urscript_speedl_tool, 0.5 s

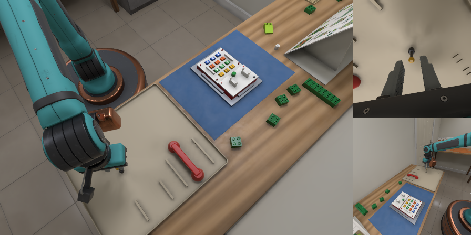R -194 565 114, -1 100 0, -99 0 -16, 28. Camera 646, -3 91 42, 100 3 0

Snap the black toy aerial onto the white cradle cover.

speedl(in_tool([0.000, -0.002, 0.072, 0.00, 0.00, 0.00]), a=5)
rq_move(190)
